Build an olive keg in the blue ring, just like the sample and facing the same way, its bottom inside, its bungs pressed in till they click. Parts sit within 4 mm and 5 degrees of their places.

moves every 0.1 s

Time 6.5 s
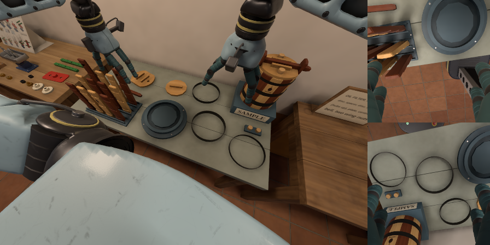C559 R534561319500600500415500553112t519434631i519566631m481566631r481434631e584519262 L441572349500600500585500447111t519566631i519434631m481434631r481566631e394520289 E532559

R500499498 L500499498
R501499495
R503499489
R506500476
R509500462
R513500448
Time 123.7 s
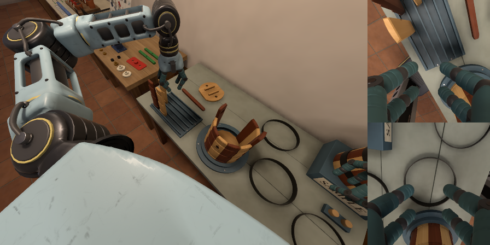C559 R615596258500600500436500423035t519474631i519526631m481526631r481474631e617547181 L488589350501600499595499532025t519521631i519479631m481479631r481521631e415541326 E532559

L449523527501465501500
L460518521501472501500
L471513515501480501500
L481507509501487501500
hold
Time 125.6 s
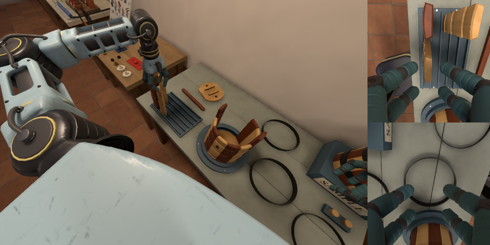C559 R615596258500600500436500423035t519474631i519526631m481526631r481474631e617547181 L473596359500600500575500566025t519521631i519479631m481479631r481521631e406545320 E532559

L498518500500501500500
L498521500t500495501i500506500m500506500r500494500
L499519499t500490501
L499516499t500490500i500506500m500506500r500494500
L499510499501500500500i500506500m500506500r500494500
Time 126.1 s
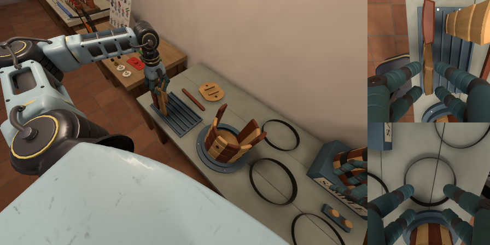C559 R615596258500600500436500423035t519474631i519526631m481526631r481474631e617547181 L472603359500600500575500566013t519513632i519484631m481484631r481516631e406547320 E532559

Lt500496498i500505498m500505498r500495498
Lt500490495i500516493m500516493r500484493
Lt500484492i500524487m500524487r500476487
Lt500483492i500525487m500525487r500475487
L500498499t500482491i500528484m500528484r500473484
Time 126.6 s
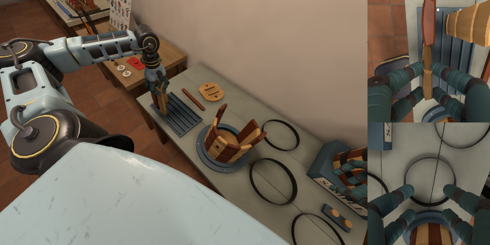C559 R615596258500600500436500423035t519474631i519526631m481526631r481474631e617547181 L472605359500600501575500566004t519509630i519488630m481489630r481511630e406547319 E532559

L500492499t500482490i500529483m500528483r500473484
L500483499t500482491m500528484
L502471498500502500500i500528484m500527484
L506463495500505500500
L517461490500515500500e511487508
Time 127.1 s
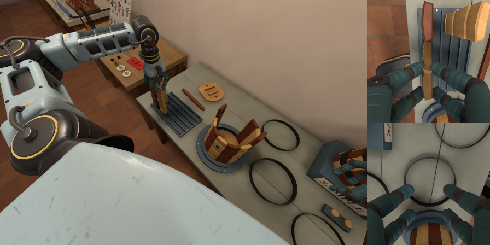C559 R615596258500600500436500423035t519474631i519526631m481526631r481474631e617547181 L473598359500600501576499565004t519509630i519488630m481489630r481510630e406546320 E532559

L530465484500525501500t500483491m500526485r500474485
L544474481500535501500
L555484480500541501500
L562492480499544500500
L565497481499545500500
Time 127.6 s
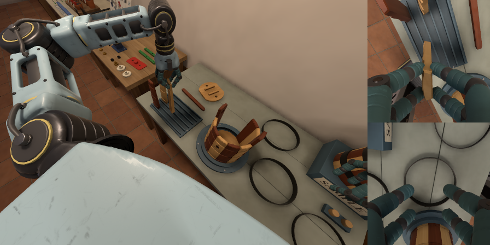C559 R615595258500600500436500423035t519474631i519526631m481526631r481474631e617547181 L489588353499600501596501527004t519509630i519488630m481489630r481510630e417540327 E532559

L567499481499545499500
L567499481500545499500
L568499481500546499500
L567500480500546499500e562494514
L567500481500546499500e563493509
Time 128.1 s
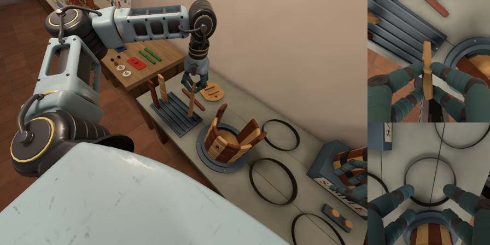C559 R615595258500600500436500423035t519474631i519526631m481526631r481474631e617547181 L515588346499600500594501466004t519509630i519488630m481489630r481510630e439537336 E532559

L567500481500545499500
L568500481500545499500
L567500481500545499500
L565500478500545499500
L559501475500544499500
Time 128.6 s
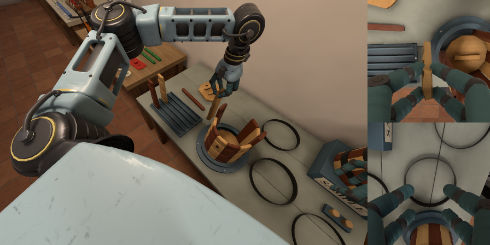C559 R615595257500600500436500423035t519474631i519526631m481526631r481474631e617547181 L541588338499600500558501419004t519509630i519488630m481489630r481510630e465535336 E532559

L542509475500538499500
L522517477500530499500
L504522484500520499500
L493520490500512499500
L491514495
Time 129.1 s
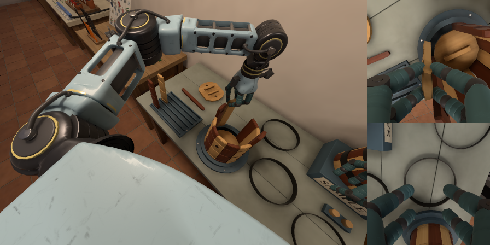C559 R615595258500600500436500423035t519474631i519526631m481526631r481474631e617547181 L551594331499600501523501403004t519509630i519488630m481489630r481510630e474539334 E532559

hold
hold
hold
hold
hold
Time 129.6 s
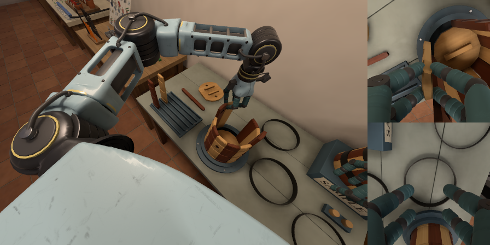C559 R615595258500600500436500423035t519474631i519526631m481526631r481474631e617547181 L549595330499600501521501402004t519509630i519488630m481489630r481510630e473539335 E532559

hold
hold
L498499500
L497499500
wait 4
L498500496500501499500
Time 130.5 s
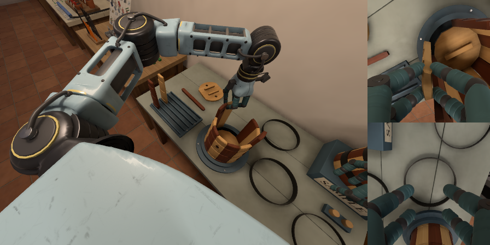C559 R615595258500600500436500423035t519474631i519526631m481526631r481474631e617547181 L549595330500600500521501402004t519509630i519488630m481489630r481510630e473539335 E532559

L496501492500502499500
L495502489500503499500
L493503488501503499500
L494505491
L494506494
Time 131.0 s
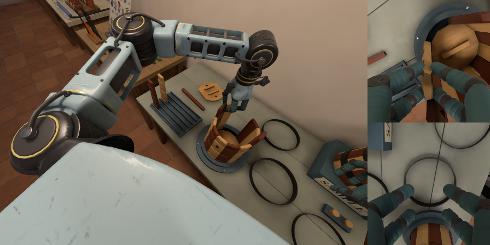C559 R615595258500600500436500423035t519474631i519526631m481526631r481474631e617547181 L548597327501600501518501402004t519509630i519488630m481489630r481510630e471540335 E532559

L496507498
L497506499
L498506501
L498506501
L498507501
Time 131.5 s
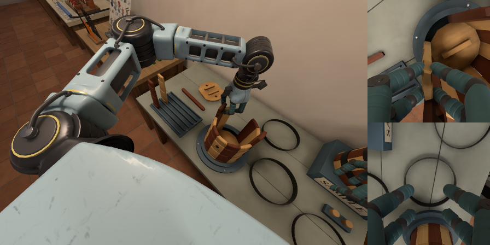C559 R615595258500600500436500423035t519474631i519526631m481526631r481474631e617547181 L547599327501600501518501402004t519509630i519488630m481489630r481510630e470541336 E532559

L498508500
L498509499
L499509499
L499507499
hold
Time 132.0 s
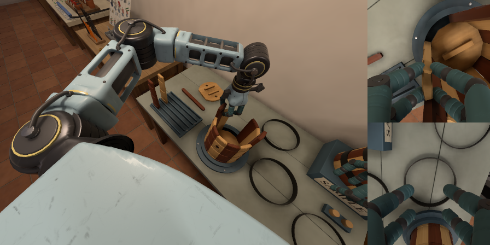C559 R615595258500600500436500423035t519474631i519526631m481526631r481474631e617547181 L547603327501600501518501402004t519509630i519488630m481489630r481510630e471543336 E532559

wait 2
Lt500492497i500515494m500514494r500487494
Lt500501500i500499500m500500501r500501500
Lt500502500i500498500m500498500r500502500
Lt500504500i500496500m500496500r500504500
Lt500509500i500492500m500492499r500508500
Lt500510501i500491500m500491500r500509501
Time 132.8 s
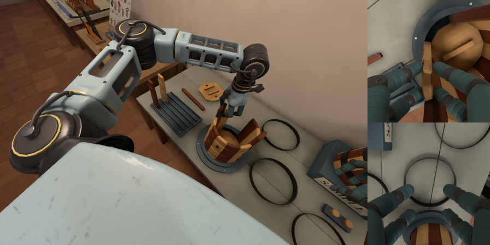C559 R615595258500600500436500423035t519474631i519526631m481526631r481474631e617547181 L547603327501600501518501402013t519514630i519484631m481485630r481515630e471543336 E532559

Lt500507501i500495501m500494501r500506501
hold
L499496500
L501490500
L506481501
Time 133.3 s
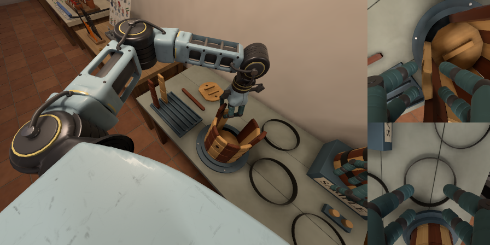C559 R615595258500600500436500423035t519474631i519526631m481526631r481474631e617547181 L547602327501600501518501402025t519521631i519479632m481479631r481521631e471542336 E532559

L511471502500499500500
L513460503500495500500
L511450502500487500500
L502444503500477500500e504473494
L490441506500468500500e494470496
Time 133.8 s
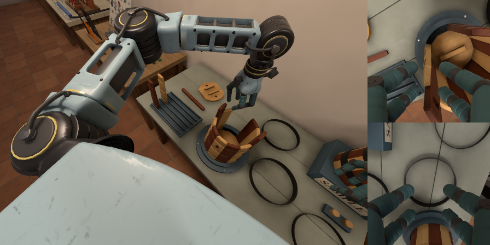C559 R615595258500600500436500423035t519474631i519526631m481526631r481474631e617547181 L551590328501600501525501403025t519521631i519479632m481479631r481521631e474536334 E532559

L473448512500463500500
L457463520499461500500
L444479526499461500500
L436491530499462500500
L432497531500463500500
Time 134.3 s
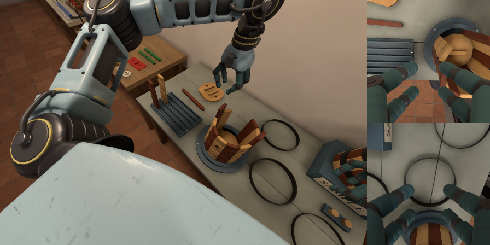C559 R615596258500600500436500423035t519474631i519526631m481526631r481474631e617547181 L539574334501600501567500426025t519521631i519479632m481479631r481521631e460530336 E532559

L431500531500464501500
L431502531499464501500
L431503532499464501500
L432508532499464501500e443509489
L432514531500464501500
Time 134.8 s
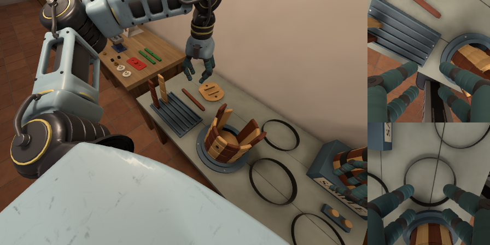C559 R615596258500600500436500423035t519474631i519526631m481526631r481474631e617547181 L511574348501600500596499471025t519521631i519479632m481479631r481521631e436533334 E532559

L434520530500464501500
L435525529500464501500
L436528529500464500500
L437529529500464500500
L437530529500464500500
